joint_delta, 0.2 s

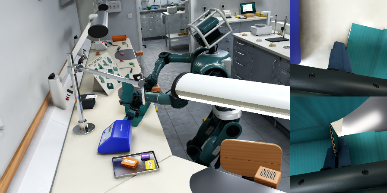R joints 88 28 -106 102 44 -72 95, 554 -100 898, 63 -7 -77, -12 -99 -1, 2. L joints 89 50 -100 95 70 -60 43, 575 249 909, 44 -5 -90, -15 -99 -1, 0. Torso joints 383. Base. Camera 300 1735 1715, 9 -92 -39, -99 -6 -8

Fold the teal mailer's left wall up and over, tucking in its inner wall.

R495499496497494501505498 L478492496483490524489500 B500500500
